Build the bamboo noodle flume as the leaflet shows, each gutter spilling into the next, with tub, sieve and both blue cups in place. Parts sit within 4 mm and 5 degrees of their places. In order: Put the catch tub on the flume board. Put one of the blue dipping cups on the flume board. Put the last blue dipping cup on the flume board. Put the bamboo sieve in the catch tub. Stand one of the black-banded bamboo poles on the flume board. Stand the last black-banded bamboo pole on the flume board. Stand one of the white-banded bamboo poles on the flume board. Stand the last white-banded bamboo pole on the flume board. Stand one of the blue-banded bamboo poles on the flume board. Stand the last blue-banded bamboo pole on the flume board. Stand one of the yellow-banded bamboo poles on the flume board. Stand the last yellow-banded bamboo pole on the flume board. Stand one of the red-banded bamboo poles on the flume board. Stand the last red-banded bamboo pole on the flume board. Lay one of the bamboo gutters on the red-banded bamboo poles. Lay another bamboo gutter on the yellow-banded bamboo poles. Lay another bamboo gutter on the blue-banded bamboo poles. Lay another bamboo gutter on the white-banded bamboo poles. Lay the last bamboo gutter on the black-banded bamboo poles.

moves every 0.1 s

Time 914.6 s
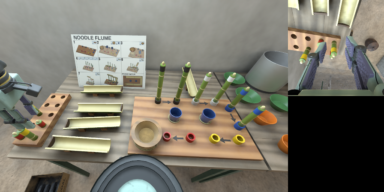C548 R404581299484599497515499401041e418544214 E492548

R451512498500500504500
R460513499500500504500
R473513501
R485510501500500503500
R494505501
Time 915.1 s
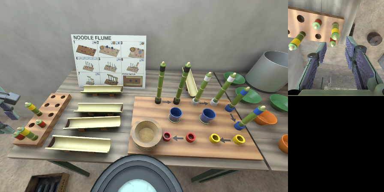C548 R383588297479598496515500401041e417548214 E492548

R499502501
hold
hold
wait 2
R500505500
R500511500
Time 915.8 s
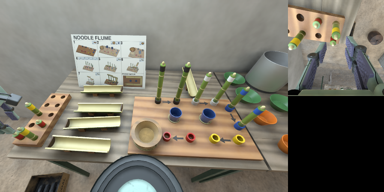C548 R382588298478597497515500401041e416549214 E492548

R500520500
R500526500
R500527500
R500524500
R501520501
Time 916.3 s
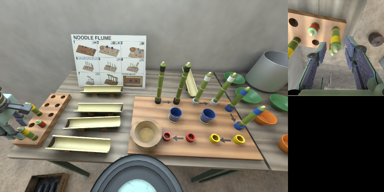C548 R382599298478597496515500401041e415554213 E492548

R500516501
R500510500
R500506500
hold
hold
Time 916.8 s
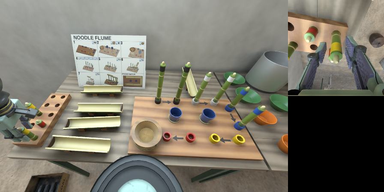C548 R382606298478597497515500401041e415557212 E492548

R500500500500500500460
hold
hold
hold
hold
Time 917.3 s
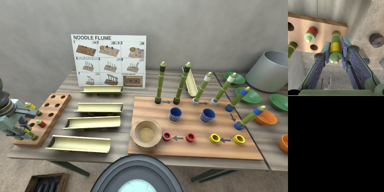C548 R382606298478597497515500401021e415557212 E492548

hold
hold
hold
hold
hold
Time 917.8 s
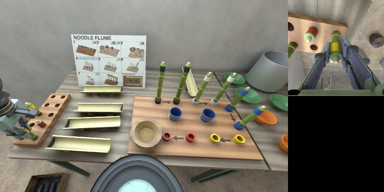C548 R382606298478597497515500401020e415557212 E492548

R500495500
R500488500
R500479500
R502472500
R508471500
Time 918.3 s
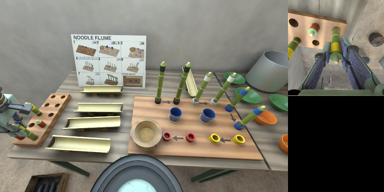C548 R383598298478597497515500401020e416553213 E492548

R517474500
R531479499
R544481499
R553485499
R556487498
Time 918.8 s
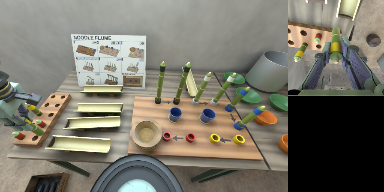C548 R400587298477597497515500401020e419546211 E492548

R558490498
R558492498
R558493498e499494508
R558494498e496496512
R559495498e494497518
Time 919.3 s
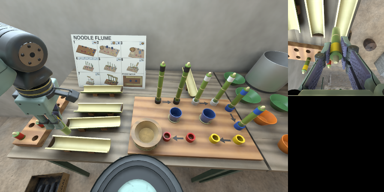C548 R429582297477597497515500401020e420541214 E492548

R559496498e492497524
R559497498e491496531
R557498499e489497540
R558499499e490496548
R559500499e491497559
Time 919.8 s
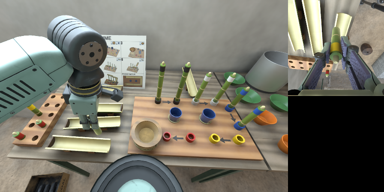C548 R459581296477597497515500401020e416538231 E492548

R558500499e496497568
R559500499e504491570
R558500500e514485569
R559500500e524477563
R560501500e530479566
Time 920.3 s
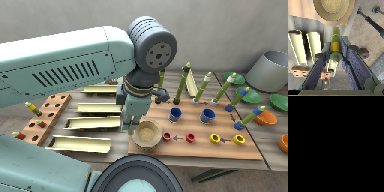C548 R489581296477597497515500401020e420531265 E492548

R559501500e536488571
R559501501e541496576
R560502501e549501575
R561502501e557505571
R558503500e560512564
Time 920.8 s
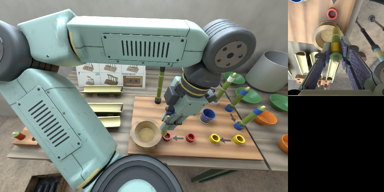C548 R516581297477597496515500401020e443527302 E492548

R558503500e564517559
R559503500e568519551
R560504501e567510535
R560504501e565508525
R560504501e564510519
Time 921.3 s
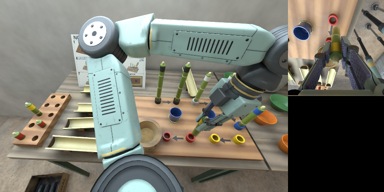C548 R549583297477597496515500401020e476533324 E492548

R560505501e562508513
R560507501
R560507501
R558509501
R556510501
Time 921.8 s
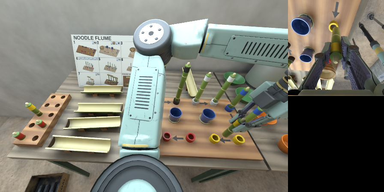C548 R579586298477597496515499401020e507535327 E492548

R549512501
R539512502
R527512502
R516510502
hold
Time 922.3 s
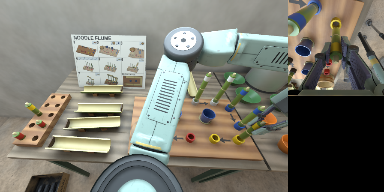C548 R596592298477597496515500401020e523539325 E492548

R502502501
hold
hold
hold
R500504500
R500508499501500500500
